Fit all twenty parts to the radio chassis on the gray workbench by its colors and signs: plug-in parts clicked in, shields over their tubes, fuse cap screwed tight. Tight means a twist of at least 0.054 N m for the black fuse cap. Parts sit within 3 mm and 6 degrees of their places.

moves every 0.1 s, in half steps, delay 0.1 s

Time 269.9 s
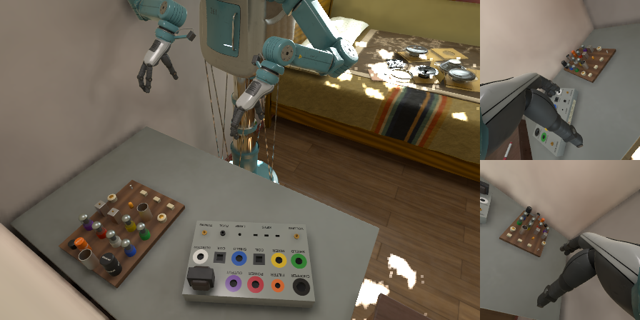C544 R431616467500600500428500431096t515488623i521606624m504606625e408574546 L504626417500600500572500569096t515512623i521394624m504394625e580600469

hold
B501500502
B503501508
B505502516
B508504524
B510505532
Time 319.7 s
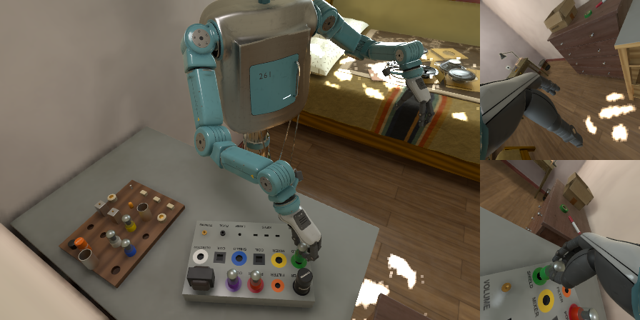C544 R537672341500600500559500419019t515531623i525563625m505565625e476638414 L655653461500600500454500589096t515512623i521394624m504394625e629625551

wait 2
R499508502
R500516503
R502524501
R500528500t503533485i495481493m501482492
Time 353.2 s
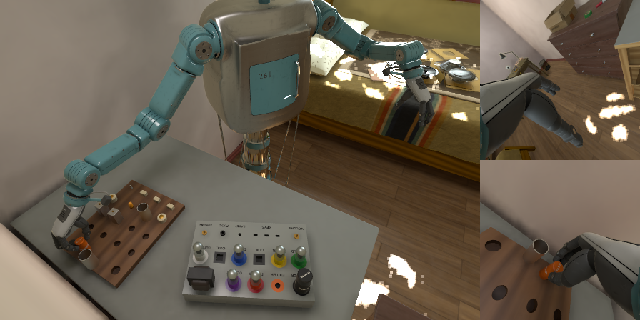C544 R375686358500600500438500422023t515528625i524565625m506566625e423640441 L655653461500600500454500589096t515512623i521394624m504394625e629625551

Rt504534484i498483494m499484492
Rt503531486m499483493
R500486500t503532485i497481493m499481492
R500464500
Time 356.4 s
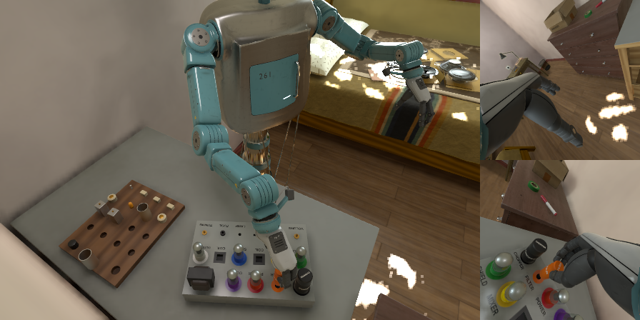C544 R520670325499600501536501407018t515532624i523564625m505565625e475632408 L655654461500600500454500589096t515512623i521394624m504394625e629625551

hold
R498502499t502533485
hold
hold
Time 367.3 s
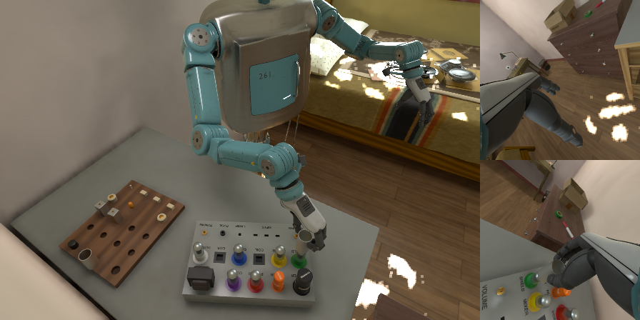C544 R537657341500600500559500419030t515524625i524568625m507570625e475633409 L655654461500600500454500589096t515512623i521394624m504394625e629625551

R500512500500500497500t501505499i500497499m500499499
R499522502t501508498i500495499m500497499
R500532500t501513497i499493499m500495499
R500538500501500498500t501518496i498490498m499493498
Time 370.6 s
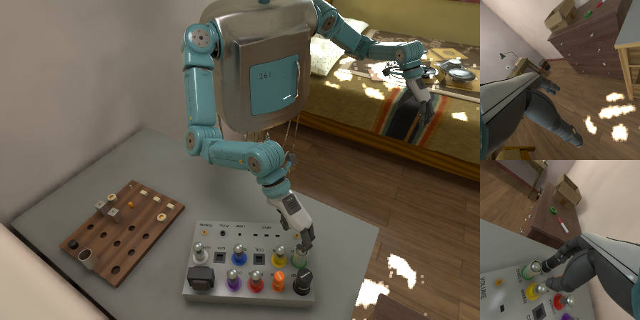C544 R527654341502600500552499415044t515517624i524576625m507576625e468635410 L655654461500600500454500589096t515512623i521394624m504394625e629625551

R375452505502526501500
R370464506502528501500
R367474506502530501500e433502519
R365482505502530501500e433502525
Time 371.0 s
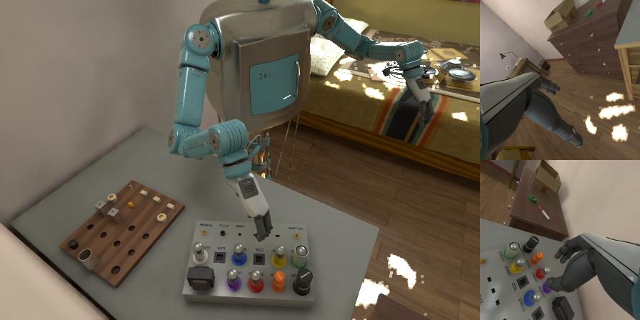C544 R499642343502600500533499406044t515517624i524576625m507576625e450635412 L655653461500600500454500589096t515512623i521394624m504394625e629625551

R365488505502530501500e434500527
R365492505502530501500
R365496505500530503500
R365498505500530503500
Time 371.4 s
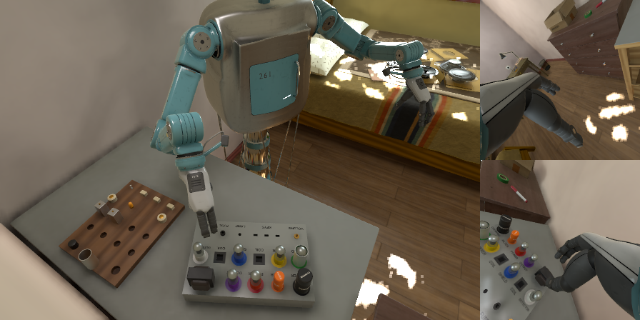C544 R474639344502600500515500401044t515517624i524576625m507576625e440635417 L655654461500600500454500589096t515512623i521394624m504394625e629625551

R365502505500530503500
R368506505500530500500
R368510505500530500500
R368514505500528503500
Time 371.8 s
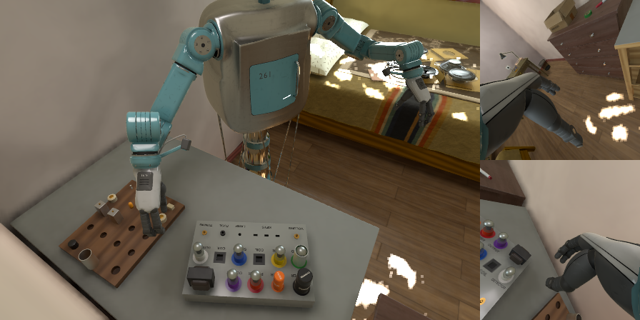C544 R446640345502600500493500400044t515517624i524576625m507576625e428634424 L655654461500600500454500589096t515512623i521394624m504394625e629625551

R368520505500528503500
R368526505500530503500
R370534506500530503500
R375544505500528503500
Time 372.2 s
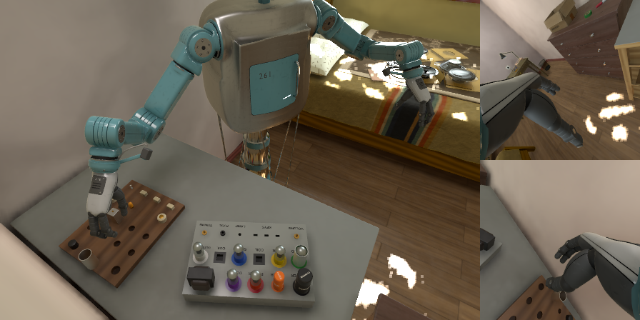C544 R417644346501600500472500404044t515517624i524576625m507576625e422633430 L655654461500600500454500589096t515512623i521394624m504394625e629625551

R384560504499526502500
R392576503499524502500
R412594503502520501500
R438604503502514501500
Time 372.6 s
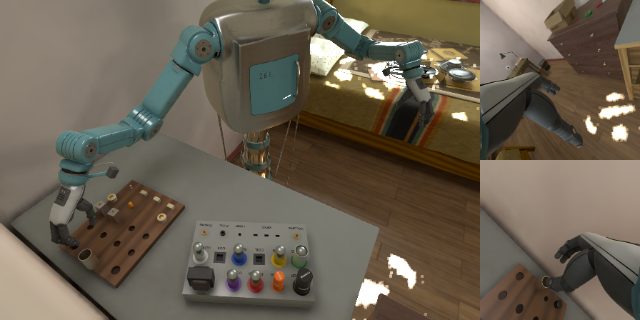C544 R392656347501600500454500411044t515517624i524576625m507576625e419633434 L655654461500600500454500589096t515512623i521394624m504394625e629625551

R466596502499508502500
R487568500
R498540499
R501518498
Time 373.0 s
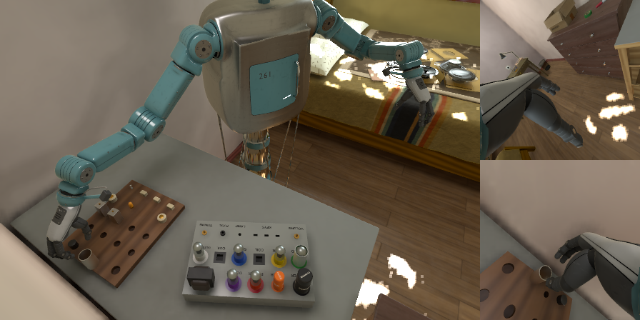C544 R383674347501600500448500415044t515517624i524576625m507576625e421636435 L655653461500600500454500589096t515512623i521394624m504394625e629625551

hold
hold
hold
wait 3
R501528498
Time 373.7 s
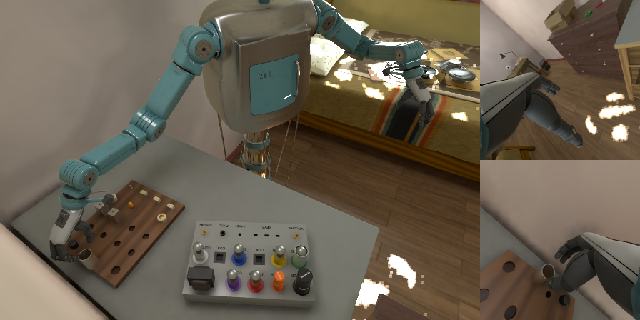C544 R383676347500600500448500414044t515517624i524576625m507576625e422636435 L655653461500600500454500589096t515512623i521394624m504394625e629625551

R501552498502500501500
R501552498
R500534500
R500518500
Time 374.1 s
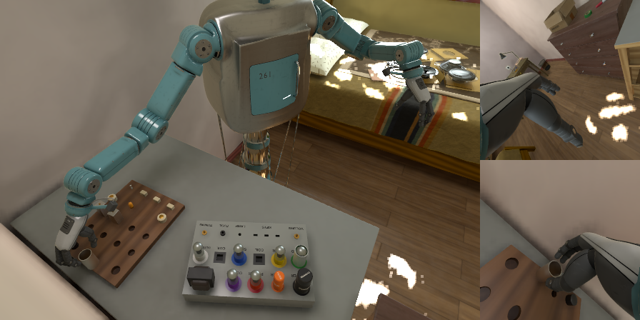C544 R383684347500600500448500414044t515517624i524576625m507576625e423637434 L655653461500600500454500589096t515512623i521394624m504394625e629625551

hold
R500500500
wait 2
Rt500506500i500495500m500496500
hold
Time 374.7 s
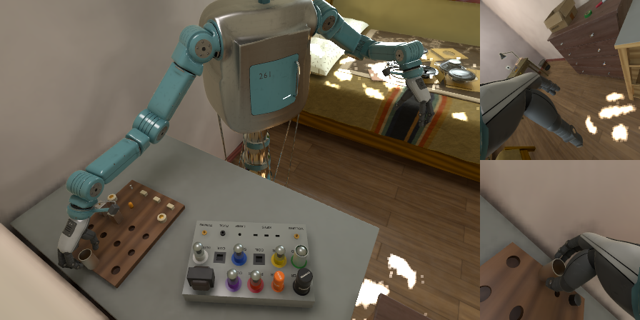C544 R383686347500600500448500414044t515517624i524576625m507576625e424637434 L655653461500600500454500589096t515512623i521394624m504394625e629625551

Rt500506500i500495500m500496500
Rt500504500i500496500m500496500
Rt501500500i499500500m500499500
Rt501509498i499495499m500496499
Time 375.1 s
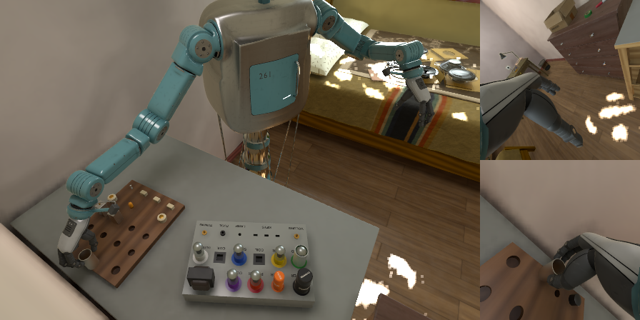C544 R383686347500600500448500414033t515523624i524571625m507572625e424637434 L655653461500600500454500589096t515512623i521394624m504394625e629625551

Rt502521494i499490497m499491497
Rt502529490i498485496m499487495
R503488500t502525492i498487497m499488496
R507468500i498487497
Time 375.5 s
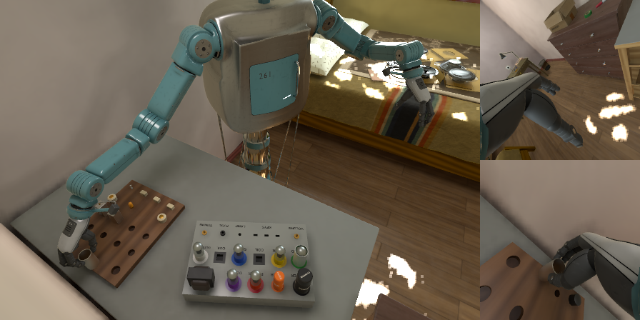C544 R383686347500600500448500414028t516526624i524569625m506570624e424637434 L655653461500600500454500589096t515512623i521394624m504394625e629625551

R527450501500494500500t502522493m500489497
R561436499500486500500t501520494i499489497m500491497
R592436498501482498500t501517496i499491498m500493498
R611446497501478498500t500514496i499492498m500494498
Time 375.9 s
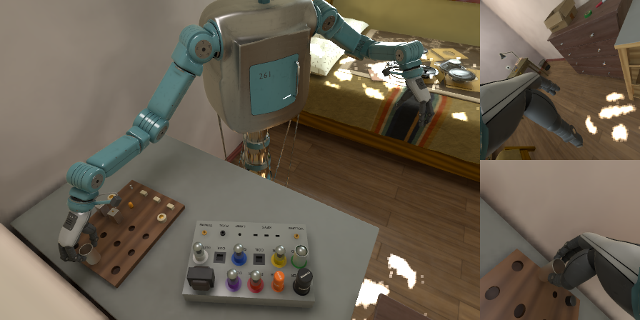C544 R390677347499600500452500412028t515526624i524569625m506570625e423638436 L655653461500600500454500589096t515512623i521394624m504394625e629625551

R621456497501476498500t500512497i499493498
R625464497501474498500t500511498i499494499m501495499
R625466497501474498500t500510498m501496499
R626468496501474498500
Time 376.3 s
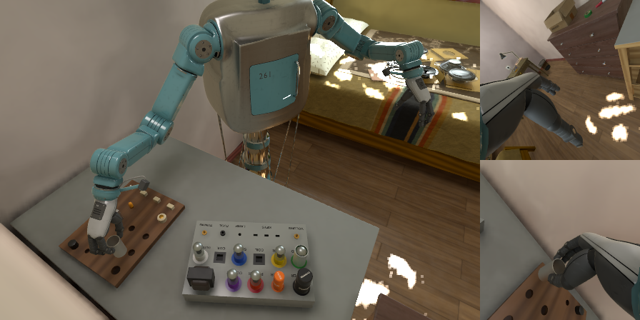C544 R417666346499600501470500405029t515525624i524569625m506570625e428642437 L655653461500600500454500589096t515512623i521394624m504394625e629625551

R626468496498474499500t501510498i499495499
R625468495498474499500t501509498
R624468496501474498500t501508498i500496499m500497499
R624468496501474498500
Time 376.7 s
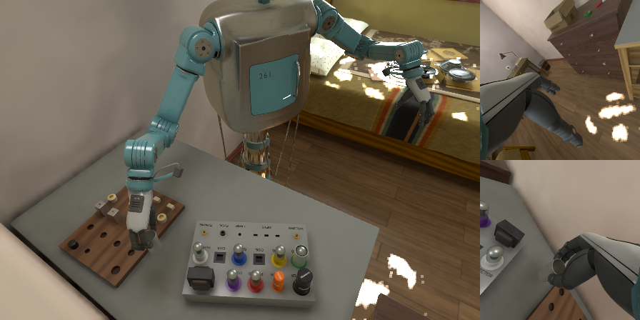C544 R440660346499600500485500401029t514525624i524569625m507570625e433643434 L655653461500600500454500589096t515512623i521394624m504394625e629625551

R624468496501474498500
R624468496501476498500t501509498i499495499m500496499
R625474497501476498500t501511498i499494499m499495499
R625480497498474499500t501512497m499494498
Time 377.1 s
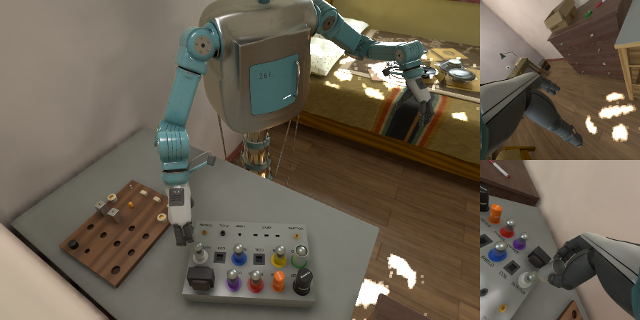C544 R470652345499600501506501400030t515525624i524569625m507570625e444642423 L655653461500600500454500589096t515512623i521394624m504394625e629625551

R615494497498476499500t501513497i499493498m500493498
R597516498500480500500t501512497m500494498
R567530498501486498500
R531534499
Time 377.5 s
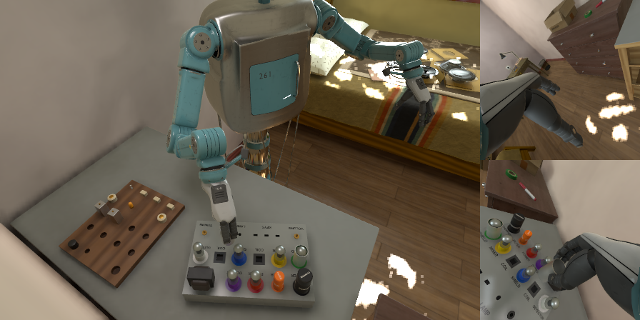C544 R490652345499600500521501402029t515525624i524569625m506570625e452642419 L655654461500600500454500589096t515512623i521394624m504394625e629625551

R508528499
R500516500
R500504500
hold
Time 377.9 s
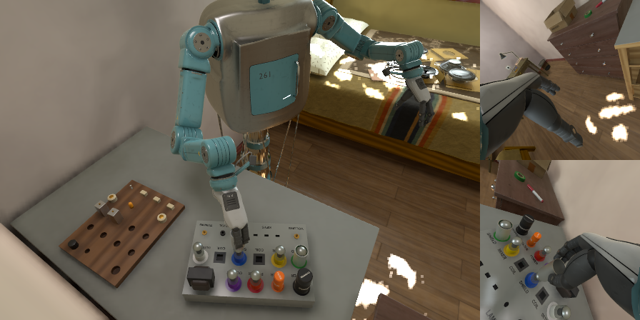C544 R494658344500600501523501403029t515525624i524569625m506570625e454643421 L655653461500600500454500589096t515512623i521394624m504394625e629625551

hold
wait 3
R500512500499498502500t502513497m500494498
R499524502496498502500
R499534502497500500500
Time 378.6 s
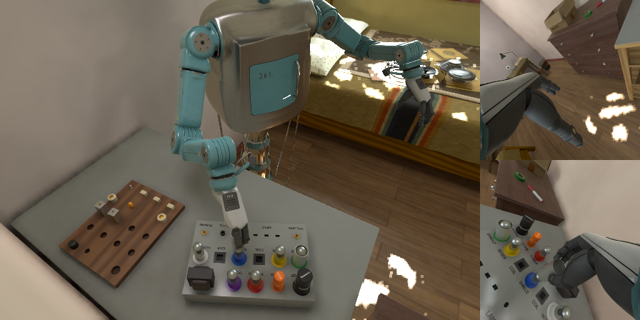C544 R495658344500600500524500403029t515525624i524569625m506570625e454643421 L655654461500600500454500589096t515512623i521394624m504394625e629625551

R500538500
R500542500
R500546500
R500546500
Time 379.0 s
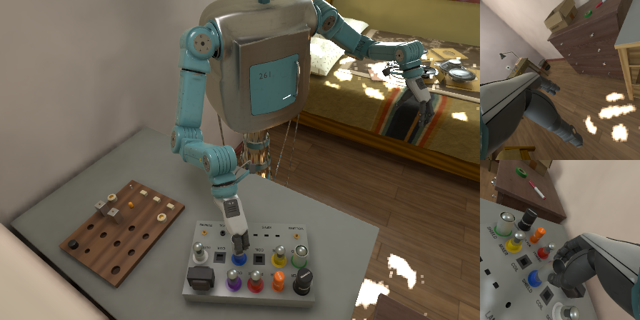C544 R494666344499600499524499403029t515525624i524569625m506570625e453646425 L655654461500600500454500589096t515512623i521394624m504394625e629625551

R500544500
R500534500
R500526500
R500518500
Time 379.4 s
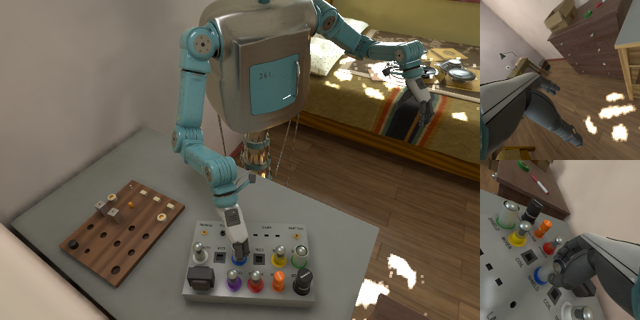C544 R494675344499600499524499403029t515525624i524569625m506570625e453648428 L655653461500600500454500589096t515512623i521394624m504394625e629625551

R500512500
hold
Rt501513497i499492499
hold
hold
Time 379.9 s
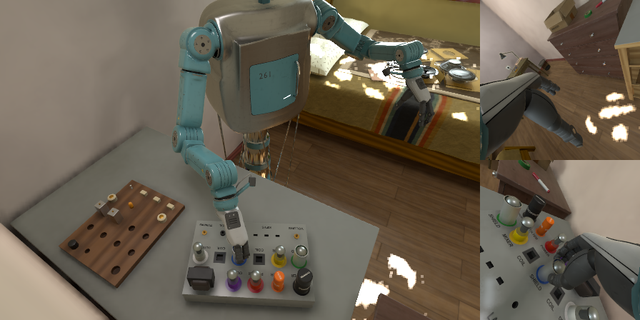C544 R494678344499600499524499403029t515525624i524568625m506570625e453648429 L655653461500600500454500589096t515512623i521394624m504394625e629625551

Rt500507499i499496499m500497499
Rt500501500i500500499m500499500
Rt500499500i500501500m500501500
Rt500499500i500502500m500502500
Rt500498500i500502500m500503500
Rt500498500i500503500m500503500
Rt500497500i500503500m500503500
Rt500497500i500503500m500501500
Rm500501500
Rt500498500
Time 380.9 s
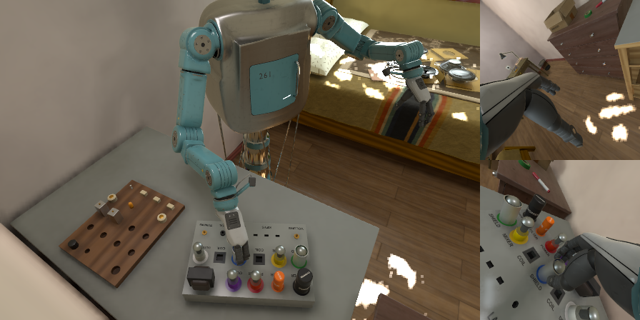C544 R494678344499600499524499403039t515520624i524574625m506574625e453648429 L655653461500600500454500589096t515512623i521394624m504394625e629625551

R500488500
R497466500
R480450497500504500500
R449446494500510500500
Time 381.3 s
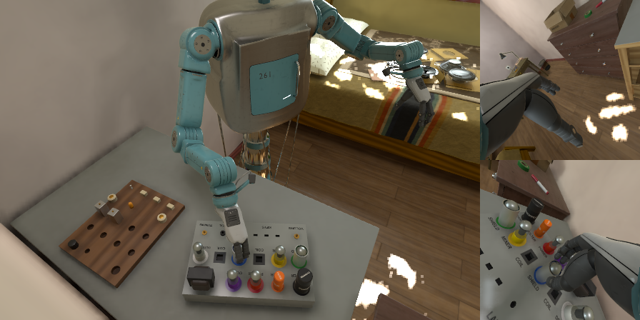C544 R494673344499600499523499403041t515519624i524574625m506575625e453648428 L655654461500600500454500589096t515512623i521394624m504394625e629625551

R413456492500514500500
R386472494502520501500
R372486500502524501500
R368496505500524500500
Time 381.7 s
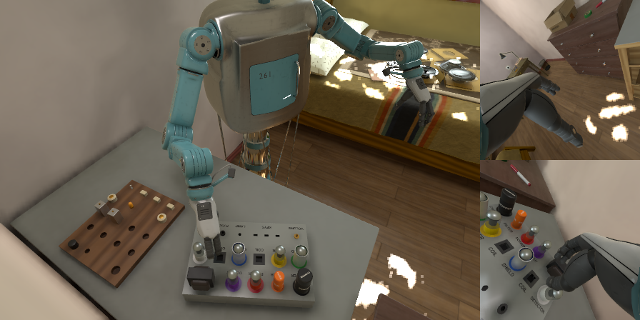C544 R475665343499600499511499401041t515519624i524574625m506575625e445645427 L655653461500600500454500589096t515512623i521394624m504394625e629625551

R367502512500524500500
R367504522500526500500
R372506533500526500500
R376506541500526500500
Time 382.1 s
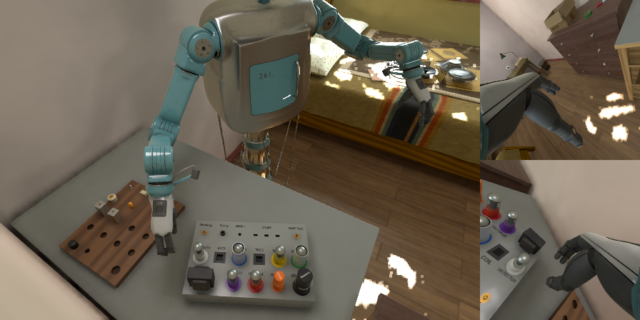C544 R447666346500600499493499400041t515519624i524574625m506575625e433644435 L655654461500600500454500589096t515512623i521394624m504394625e629625551

R380506549502526501500
R381506557502526501500
R386508567502526501500
R390508575502526501500
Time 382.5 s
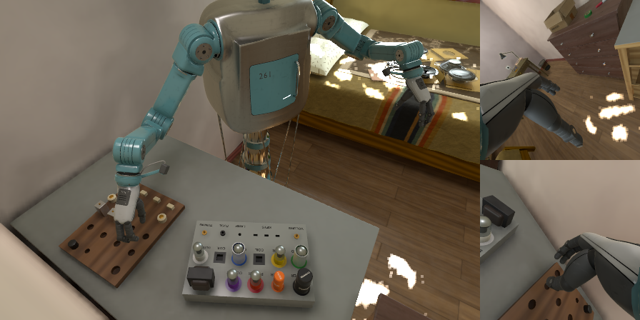C544 R421667357500600500475500403041t515519624i524574625m506575625e425644447 L655654461500600500454500589096t515512623i521394624m504394625e629625551

R397510582502524501500
R403518587500524500500
R413528584500522500500
R425544579502520501500
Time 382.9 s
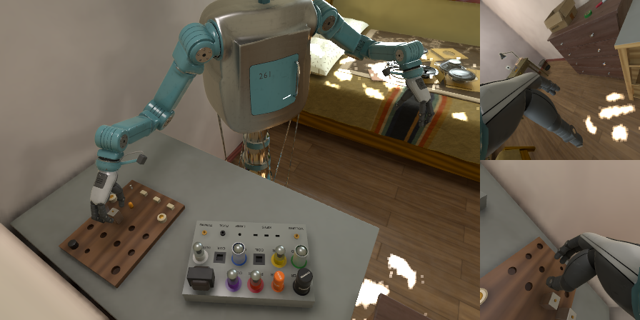C544 R400670375500600499458500409041t515519624i524574625m506575625e422645462 L655653461500600500454500589096t515512623i521394624m504394625e629625551

R447550560502514501500
R474544531
R493530510500502500500
R500516500
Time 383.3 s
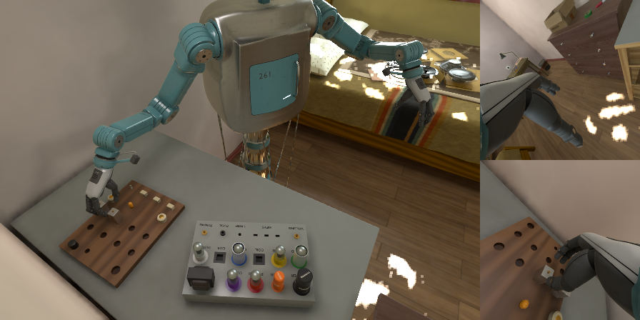C544 R390679385500600500451500413041t515519624i524574625m506575625e425646473 L655653461500600500454500589096t515512623i521394624m504394625e629625551

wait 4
R500500500
hold
hold
R500522500502490501500t500502500i499499500
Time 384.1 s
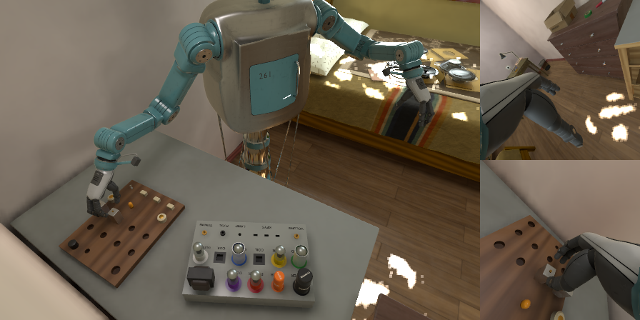C544 R390680385500600500451500413041t515519624i524574625m506575625e425647473 L655653461500600500454500589096t515512623i521394624m504394625e629625551

R500542500502482501500t501508499i499496500m500497500
R500542500500486500500t500502500i500499500m500499500
R502528501t501508499i500496500m500496500
R502514501t500497500i500501500m500500501
